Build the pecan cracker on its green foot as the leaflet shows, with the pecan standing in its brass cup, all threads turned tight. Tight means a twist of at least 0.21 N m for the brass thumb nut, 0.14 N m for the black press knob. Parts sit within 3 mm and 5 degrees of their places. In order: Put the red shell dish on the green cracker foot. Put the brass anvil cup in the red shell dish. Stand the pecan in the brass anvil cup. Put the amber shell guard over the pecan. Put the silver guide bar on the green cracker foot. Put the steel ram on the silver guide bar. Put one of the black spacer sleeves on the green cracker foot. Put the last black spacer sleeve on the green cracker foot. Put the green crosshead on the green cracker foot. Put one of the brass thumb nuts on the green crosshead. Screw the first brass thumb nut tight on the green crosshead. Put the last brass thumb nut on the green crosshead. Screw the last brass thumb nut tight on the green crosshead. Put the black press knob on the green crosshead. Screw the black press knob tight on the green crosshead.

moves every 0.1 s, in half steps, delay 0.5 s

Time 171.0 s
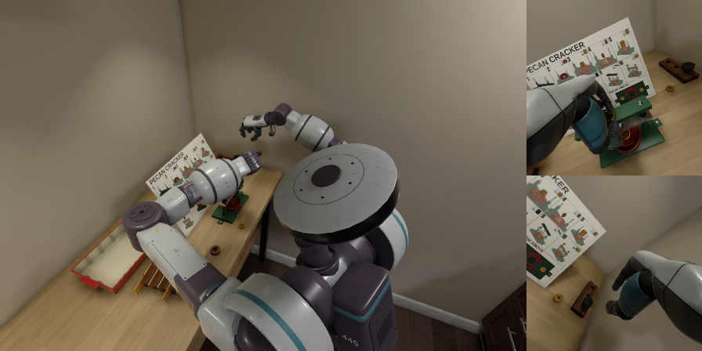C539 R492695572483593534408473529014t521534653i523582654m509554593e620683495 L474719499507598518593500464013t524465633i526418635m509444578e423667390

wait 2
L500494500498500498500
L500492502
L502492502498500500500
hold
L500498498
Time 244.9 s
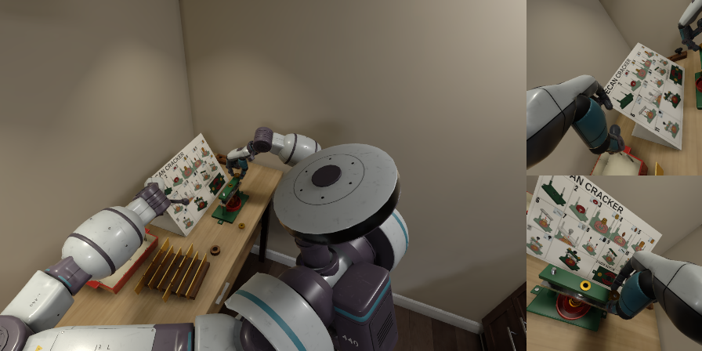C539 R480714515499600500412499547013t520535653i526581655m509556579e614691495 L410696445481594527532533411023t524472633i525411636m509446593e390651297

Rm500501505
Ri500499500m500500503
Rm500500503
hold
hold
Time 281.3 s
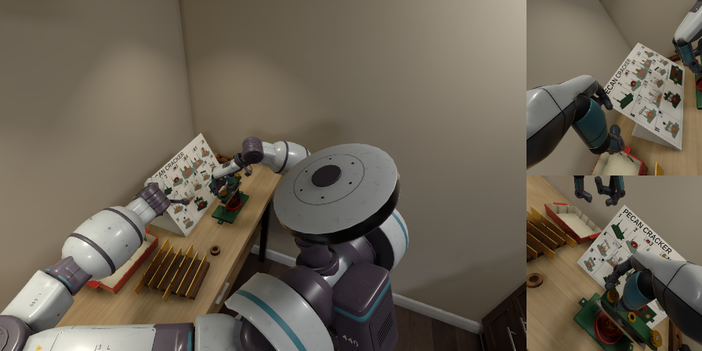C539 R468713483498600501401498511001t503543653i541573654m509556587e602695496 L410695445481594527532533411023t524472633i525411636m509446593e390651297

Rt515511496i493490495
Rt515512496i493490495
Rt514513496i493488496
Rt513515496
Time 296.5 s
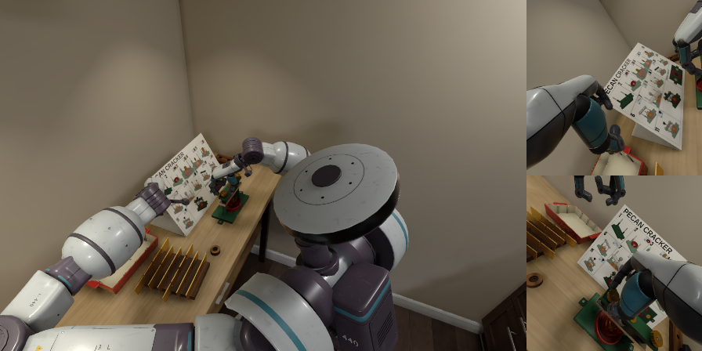C539 R468713483498600501401498511015t513534653i532583654m509556587e602695496 L410696445481594527532533411023t524472633i525411636m509446593e390651297

Rt514508499
Ri494491496
Rt514510497i493491495
Rt514511496i492491495
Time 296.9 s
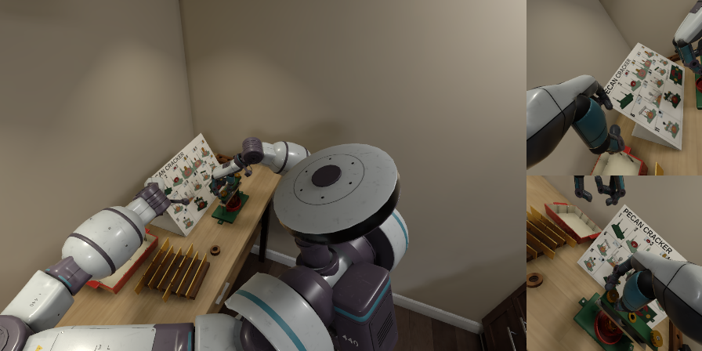C539 R468713483498600501401498511000t504544653i540571654m509556587e602695496 L410695445481594527532533411023t524472633i525411636m509446593e390651297

Rt515512496i493490496
Rt515513496i494489496
Ri495487496
Rt512516495
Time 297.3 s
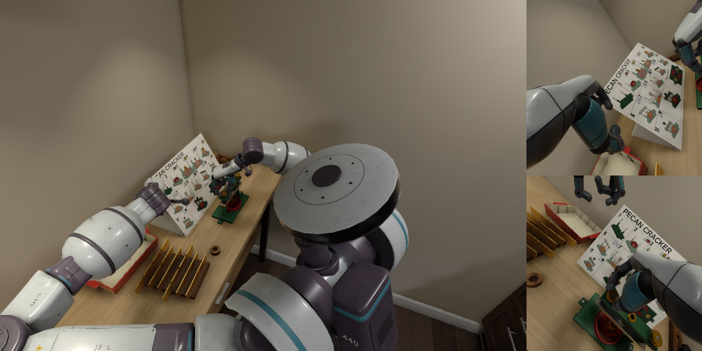C539 R468713483498600501401498511002t508542653i537573654m509556587e602695496 L410695445481594527532533411023t524472633i525411636m509446593e390651297

Rt504499499i497502500
Rt501496499i499505500
Ri501505500
Rt494498500i506502500
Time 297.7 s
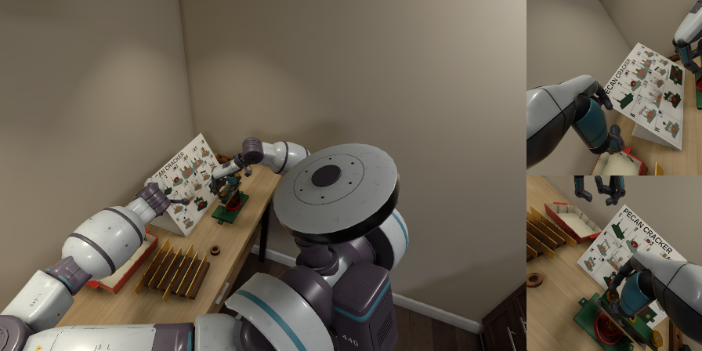C539 R468714483498600501401498511009t515537653i529578654m509556587e602695496 L410696445481594527532533411023t524472633i525411636m509446593e390651297

Rt487503500i512498500
Rt483508500i516493500
Rt485510500i513491500
Rt495510500i505490499
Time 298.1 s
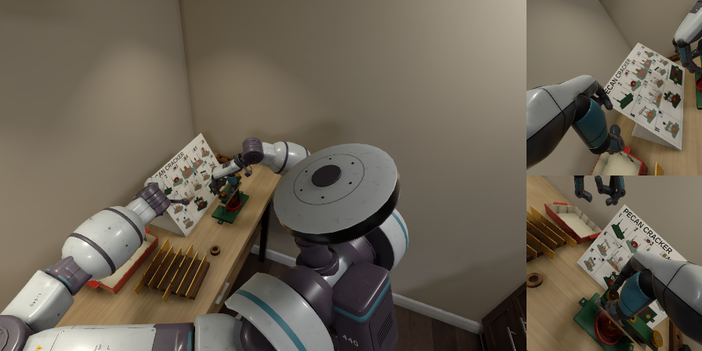C539 R468714483498600501401498511012t522535653i524580655m509556587e602695496 L410696445481594527532533411023t524472633i525411636m509446593e390651297

Rt505512499i496488497
Rt512514498i492486495
Rt514509499i494490497
Ri495491497
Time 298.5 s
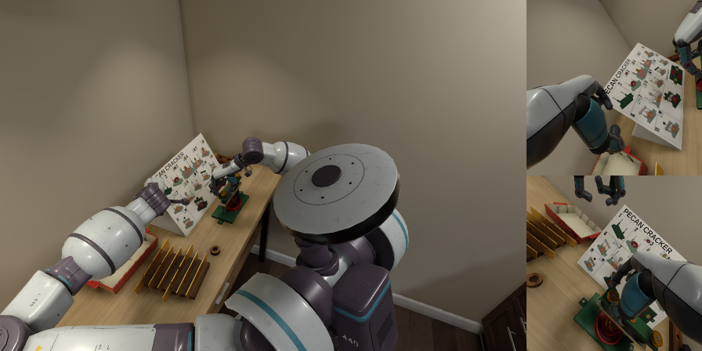C539 R468713483498600501401498511013t509535653i536581655m509556587e602695496 L410695445481594527532533411023t524472633i525411636m509446593e390651297

Rt513508499i494491497
Rt513509498i493491496
Rt514510497i492491496
Rt515512496i493490495
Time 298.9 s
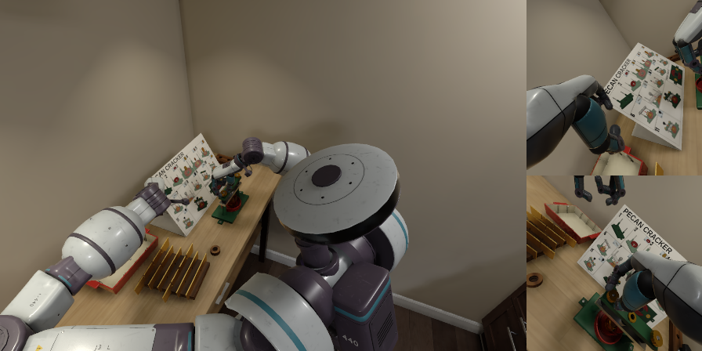C539 R468714483498600501401498511000t504545653i539571654m509556587e602695496 L410695445481594527532533411023t524472633i525411636m509446593e390651297

Rt515513496i494489495
Rt514514495i495488495
Ri496487495
Rt505500500i496502500
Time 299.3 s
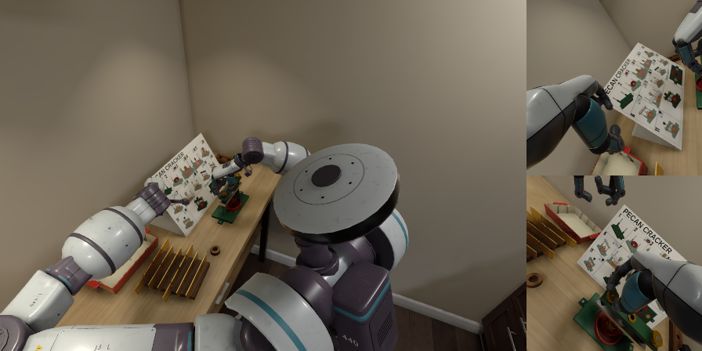C539 R468713483498600501401498511003t508541653i536574654m509556587e602695496 L410696445481594527532533411023t524472633i525411636m509446593e390651297

Rt502497500i498504500
Rt501496500i500505500
R500500500t497497500i504503500
Rt490501500i510500500
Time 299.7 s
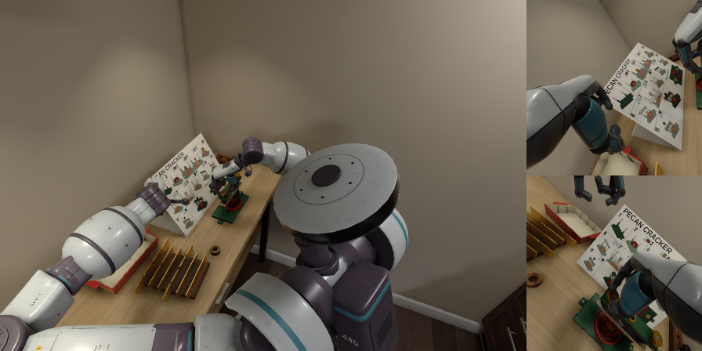C539 R468714484498600501401498511010t517537653i528578654m509556587e602695496 L410696445481594527532532411023t524472633i525411636m509446593e390651297

Rt484506500i515494500
Rt484510500i515491500
Rt491510499i508491499
Rt501512499i499489498
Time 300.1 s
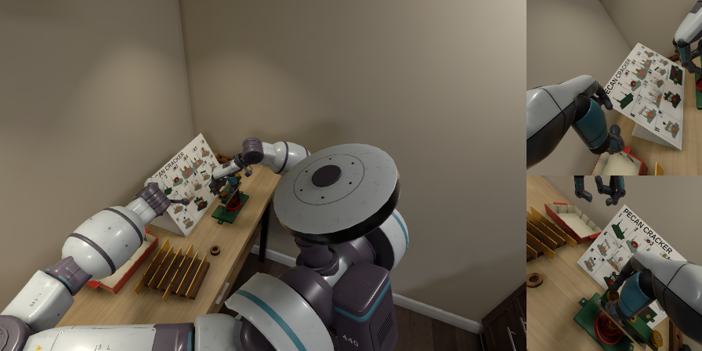C539 R468713483498600501401498511015t521534653i524583654m509556587e602695496 L410695445481594527532533411023t524472633i525411636m509446593e390651297

Rt509514499i493487497
Rt512514498i492486496
Rt513508499i494491497
Rt514508499
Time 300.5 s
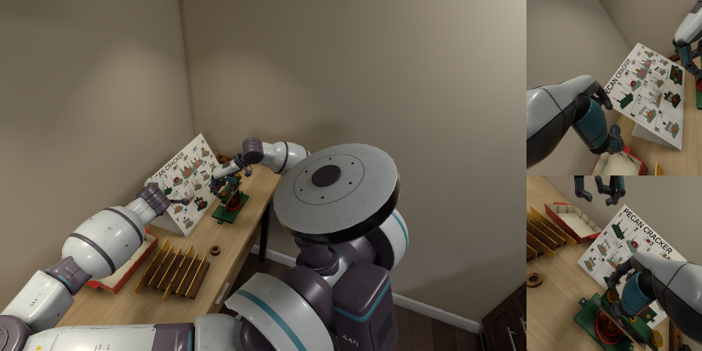C539 R468714483498600501401498511010t506537653i539579654m509556587e602695496 L410696445481594527532533411023t524472633i525411636m509446593e390651297

Rt514508498i494491496
Rt514510497i493491495
Rt515511496i493491495
Rt515512496i493490495
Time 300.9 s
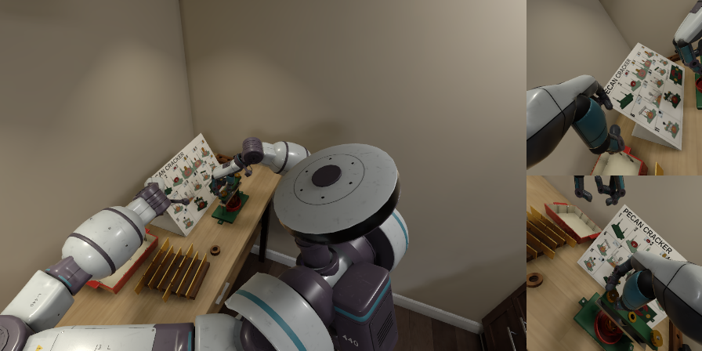C539 R468713483498600501401498511000t504545653i539571654m509556587e602695496 L410695445481594527532533411023t524472633i525411636m509446593e390651297

Rt514514496i494488496
Rt512515496i495487496
Rt510516495
Rt503498499i498502500
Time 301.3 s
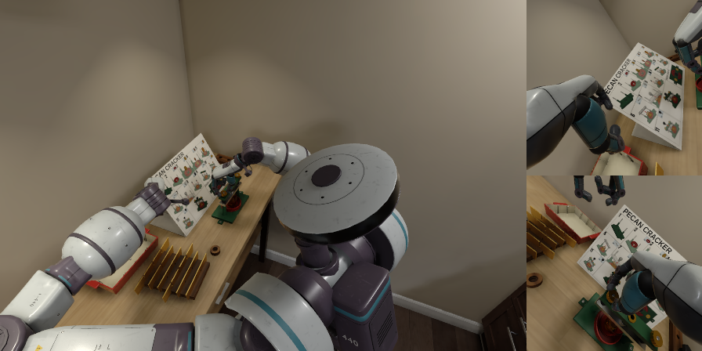C539 R468714483498600501401498511004t509540653i535575654m509556587e602695496 L410696445481594527532533411023t524472633i525411636m509446593e390651297

Rt501495499i500505500
Rt499496500i502505500
Rt492499500i507502500
Rt486504500i513497500
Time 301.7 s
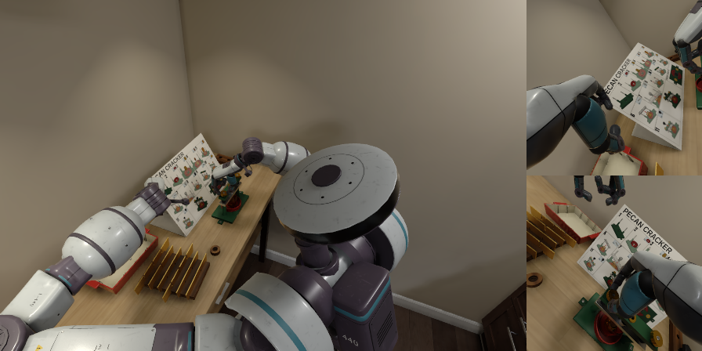C539 R468714484498600501401498511010t519537653i526579654m509556587e602695496 L410696445481594527532533411023t524472633i525411636m509446593e390651297

Rt483509500i516492500
Rt488510500i512490500
Rt497511500i503490499
Rt507513499i495487497
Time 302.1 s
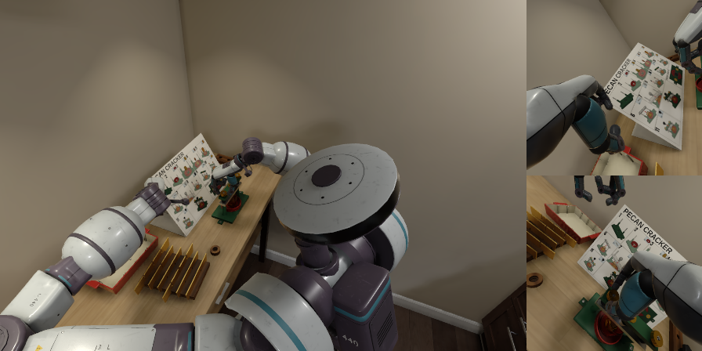C539 R468714483498600501401498511016t521533653i524583654m509556587e602695496 L410695445481594527532533411023t524472633i525411636m509446593e390651297

Rt512514498i492486495
Rt514509499i494491497
Ri494491497
Rt514508499i494491497
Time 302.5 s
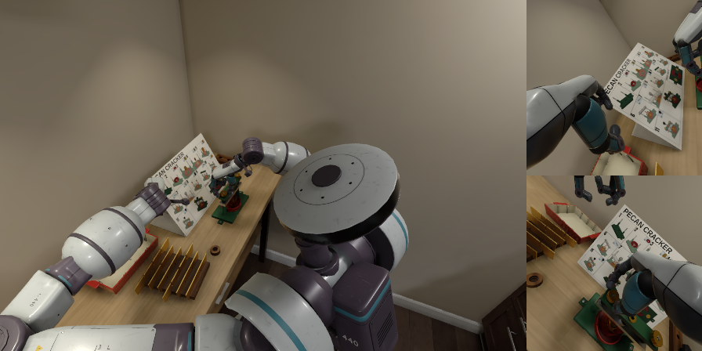C539 R468714483498600501401498511007t504539653i541577655m509556587e602695496 L410695445481594527532533411023t524472633i525411636m509446593e390651297

Rt513510498i493491496
Rt514511496i493491495
Rt515512496i493490495
Rt515513495i493489495
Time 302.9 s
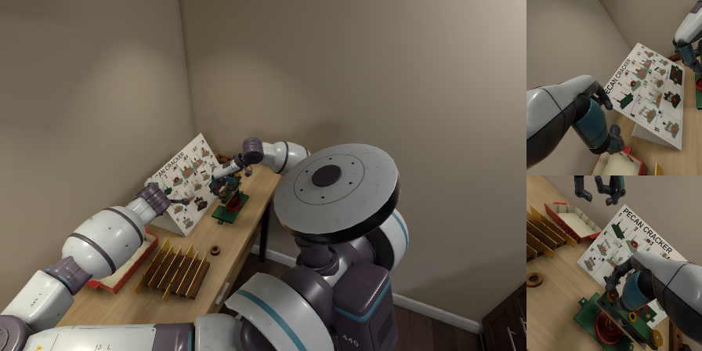C539 R468714483498600501401498511000t505544653i539571654m509556587e602695496 L410695445481594527532533411023t524472633i525411636m509446593e390651297

Rt514514496i494488496
Rt512515495
Rt504499499i497502500
Rt501497499i499504500
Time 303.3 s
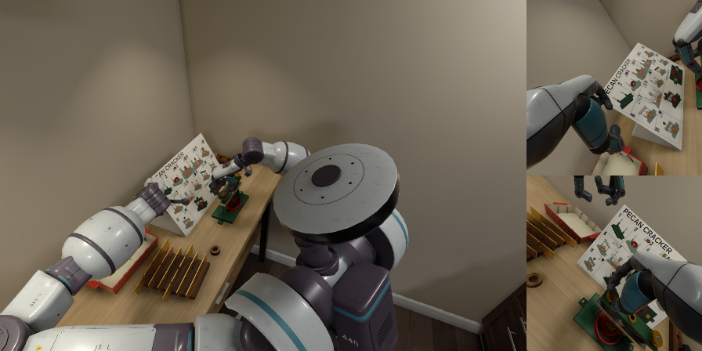C539 R468713483498600501401498511004t509540654i535575655m509556587e602695496 L410696445481594527532533411023t524472633i525411636m509446593e390651297

Rt499496500i500505500
Rt495498500i505503500
Rt488501500i511499500
Rt483507500i515493500
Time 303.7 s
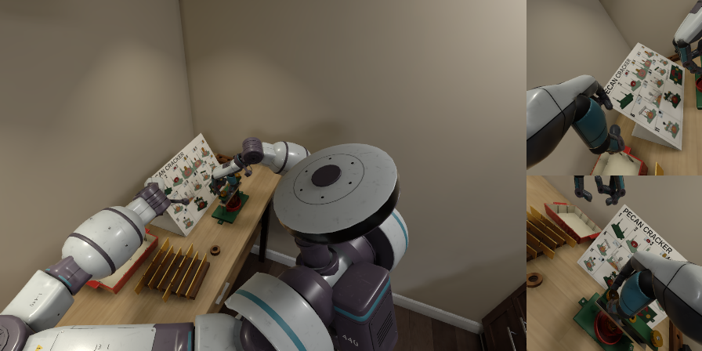C539 R468714483498600501401498511010t519536653i525579654m509556587e602695496 L410696445481594527532532411023t524472633i525411636m509446593e390651297

Rt484510500i514491500
Rt493510500i507491499
Rt504512499i498489498
Rt512514498i493486496
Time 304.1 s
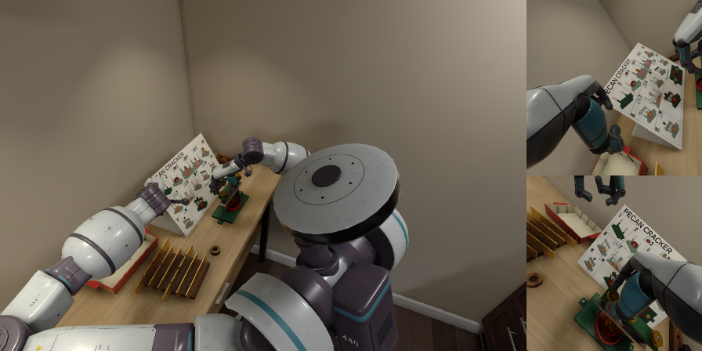C539 R468714483498600501401498511016t520533653i525584654m509556587e602695496 L410695445481594527532533411023t524472633i525411636m509446593e390651297

Rt514509500i493489497
Rt513508500
Rt513508499i494491497
Rt513509498i493491496
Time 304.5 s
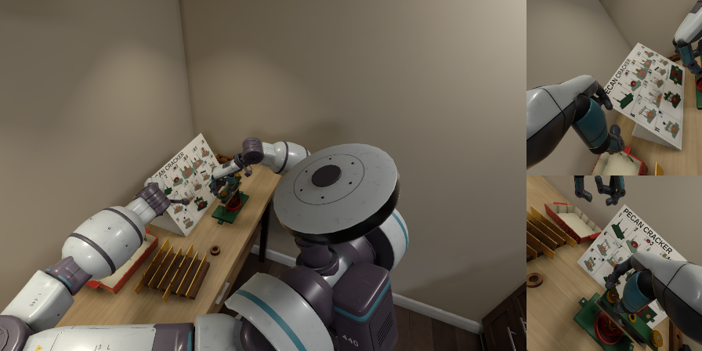C539 R468714483498600501401498511004t502541653i542576654m509556587e602695496 L410695445481594527532533411023t524472633i525411636m509446593e390651297

Rt514510497i493491495
Rt515511496i493490495
Rt515513495i494489495
Rt514514495i494488495
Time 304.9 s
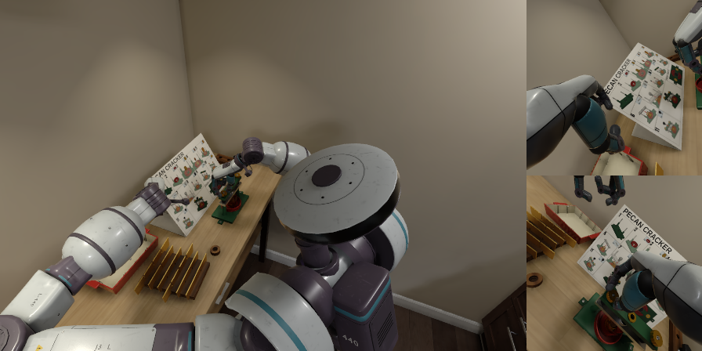C539 R468713483498600501401498511001t507543653i538572654m509556587e602695496 L410695445481594527532533411023t524472633i525411636m509446593e390651297

R500500498t512515495i495487495
Rt505500500i495501500
Rt502498500i498503500
Rt501496500i500505500
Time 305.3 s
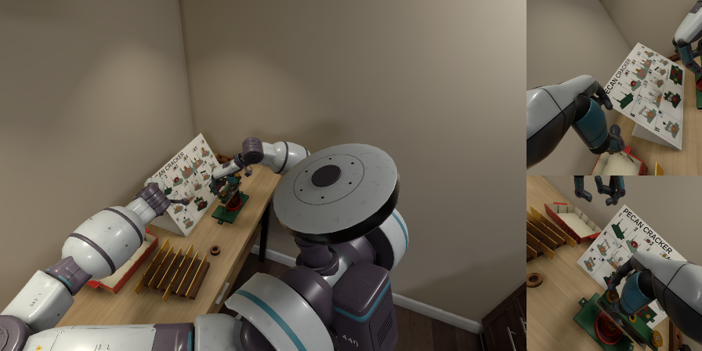C539 R468714483498600501401498511006t512539653i533576654m509556587e602695496 L410696445481594527532533411023t524472633i525411636m509446593e390651297

Rt499497500i503504500
Rt492500500i509501500
Rt485505500i515495500
Rt483509500i516491500
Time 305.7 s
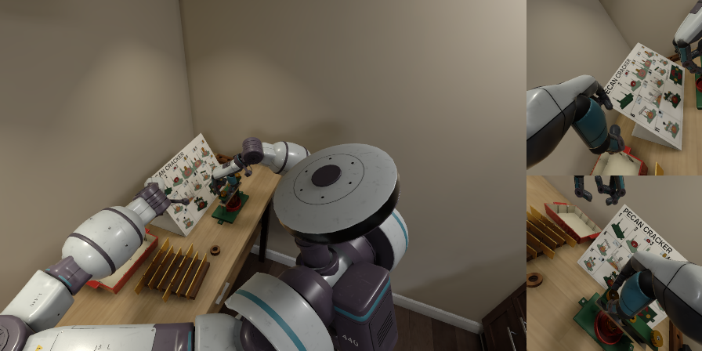C539 R468714483498600501401498511011t520536653i524580654m509556587e602695496 L410696445481594527532533411023t524472633i525411636m509446593e390651297

Rt489510500i510491500
Rt499511499i501490499
Rt509513499i494487497
Rt513514498i492485496
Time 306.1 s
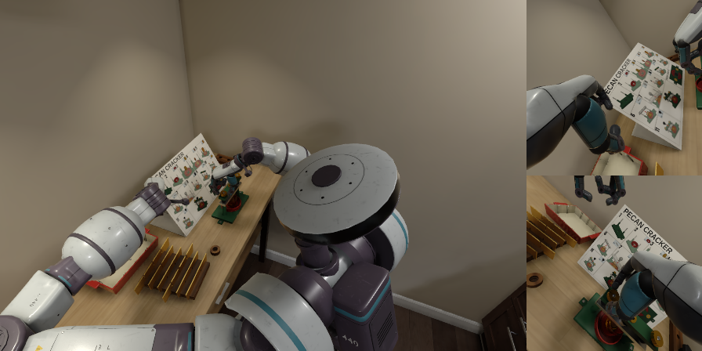C539 R468714483498600501401498511017t519533653i527584654m509556587e602695496 L410695445481594527532533411023t524472633i525411636m509446593e390651297

Rt513509499i494491497
Rt513508499
Rt514508498i494492496
Rt514510497i493491495
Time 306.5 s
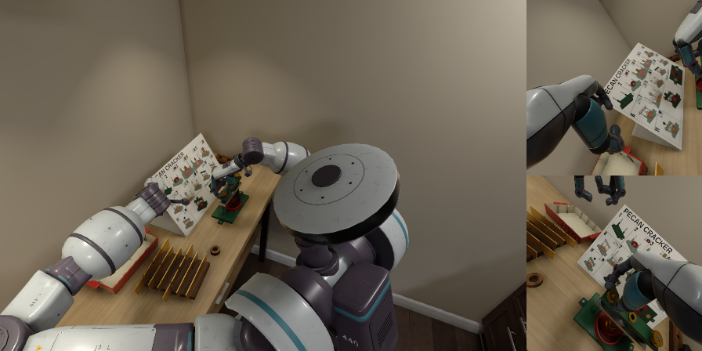C539 R468714483498600501401498511002t503543653i542574654m509556587e602695496 L410695445481594527532533411023t524472633i525411636m509446593e390651297

Rt515511496i492491495
Rt515512496i492490495
Rt514513496i493489496
Rt513515496i495487496
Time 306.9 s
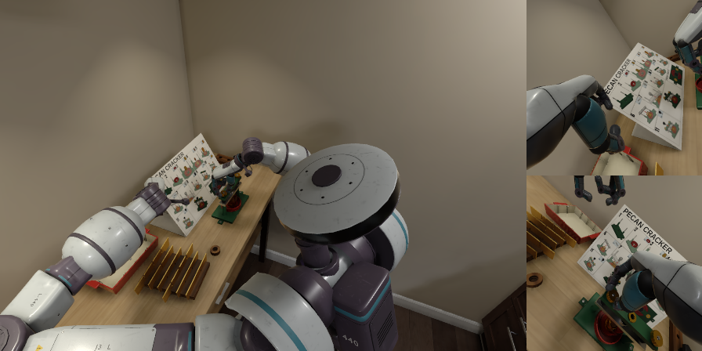C539 R468714483498600501401498511001t507543653i538572654m509556587e602695496 L410695445481594527532533411023t524472633i525411636m509446593e390651297

Rt511516495
Rt504499499i498502500
Rt501496499i499505499
Rt499496500i500505500
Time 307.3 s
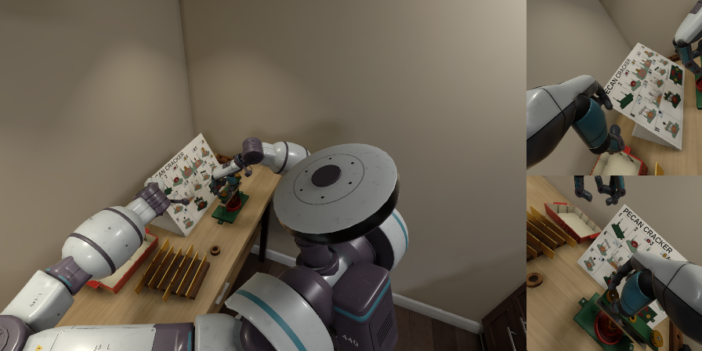C539 R468714483498600501401498511008t513538653i531577654m509556587e602695496 L410696445481594527532533411023t524472633i525411636m509446593e390651297

Rt494498500i506502500
Rt487502500i513498500
Rt483508500i516493500
Rt485510500i513491500
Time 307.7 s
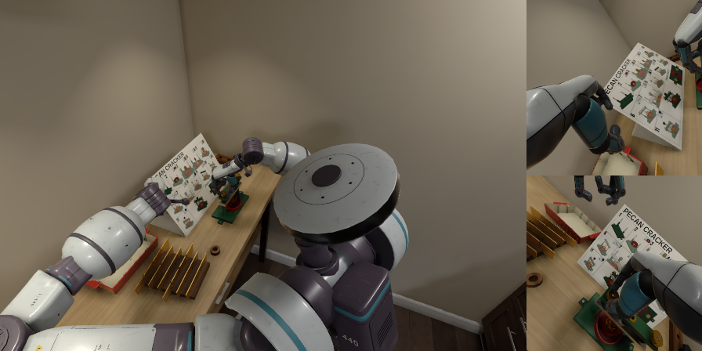C539 R468714483498600501401498511011t522536653i524580655m509556587e602695496 L410695445481594527532533411023t524472633i525411636m509446593e390651297

Rt495511499i505490499
Rt506513499i497488498
Rt512514498i492486496
Rt514509500i493490497
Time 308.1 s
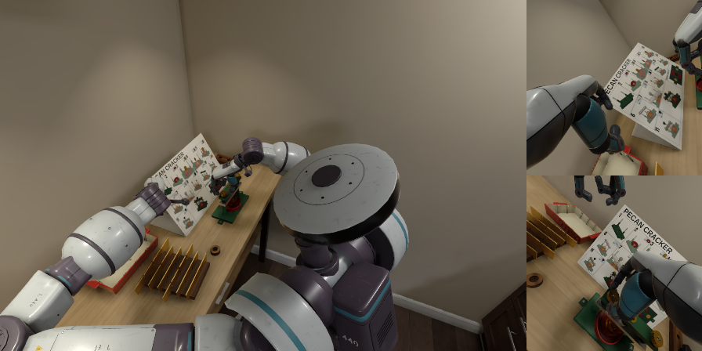C539 R468714483498600501401498511016t516533653i530583654m509556587e602695496 L410695445481594527532533411023t524472633i525411636m509446593e390651297

Ri494491497
Rt514508499i494491496
Rt514509498i494491496
Rt515510496i493491495
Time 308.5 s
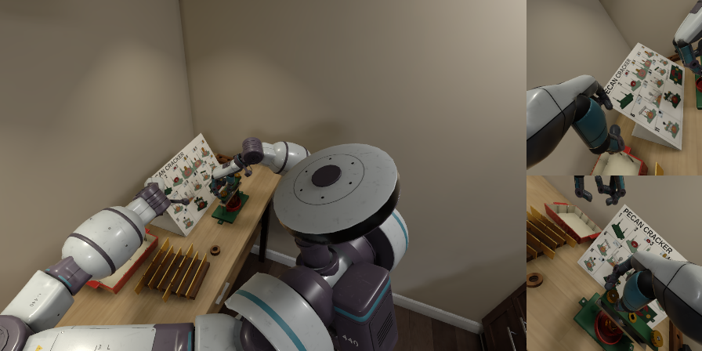C539 R468714483498600501401498511000t504544653i541572654m509556587e602695496 L410696445481594527532533411023t524472633i525411636m509446593e390651297

Rt515511496i493490495
Rt515513495i493489495
Ri494488496
Rt512515496i495487496
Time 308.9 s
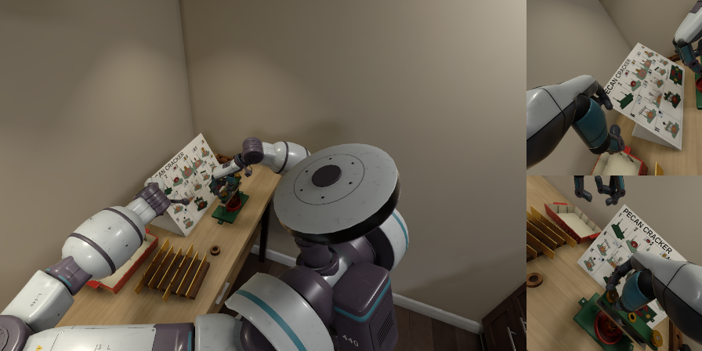C539 R468714483498600501401498511001t507542654i538573654m509556587e602695496 L410695445481594527532533411023t524472633i525411636m509446593e390651297

Rt505500500i496502500
Rt502497500i498504500
Rt501496500i500505500
Rt497497500i504503500
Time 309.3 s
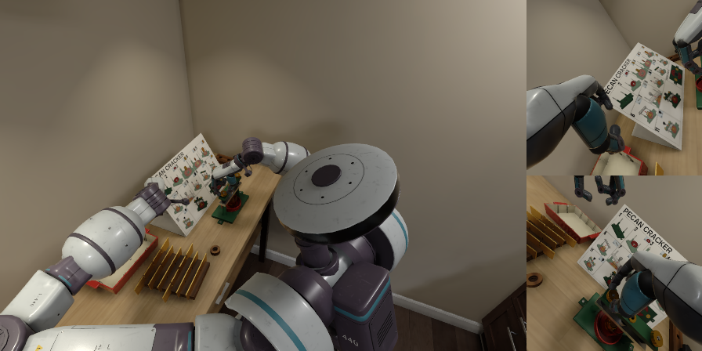C539 R468714483498600501401498511008t515538653i530578654m509556587e602695496 L410696445481594527532532411023t524472633i525411636m509446593e390651297

Rt490501500i510500500
Rt484506500i515494500
Rt484510500i515491500
Rt491510499i508491499
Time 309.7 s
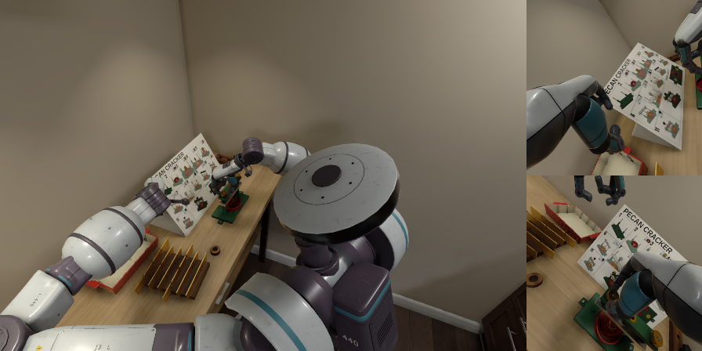C539 R468714483498600501401498511013t521535653i524581654m509556587e602695496 L410695445481594527532533411023t524472633i525411636m509446593e390651297

Rt502511499i500489498
Rt510513498i494486496
Rt512514498i492486496
Rt513509499i494491497
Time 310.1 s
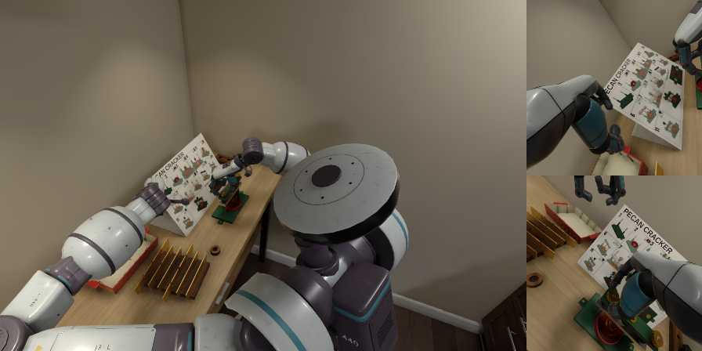C539 R468714483498600501401498511014t512534653i534582655m509556587e602695496 L410695445481594527532533411023t524472633i525411636m509446593e390651297

Ri494492497
Rt514508498i493492496
Rt515510498i493491496
Rt515511496i493491495
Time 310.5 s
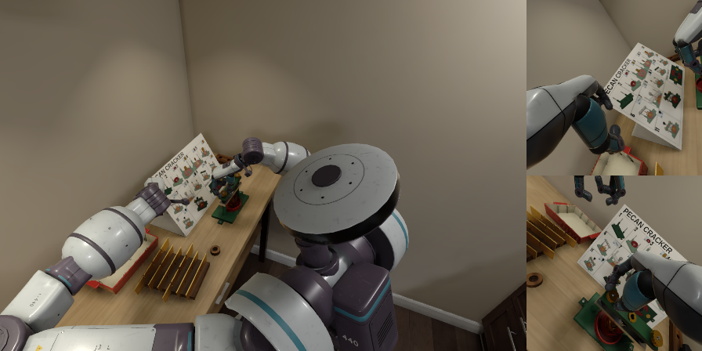C539 R468714483498600501401498511000t505544653i540571653m509556587e602695496 L410695445481594527532533411023t524472633i525411636m509446593e390651297

Rt515512496i494489496
Rt514514495i494488495
Rt513515496i495487496
R500500498t511516495
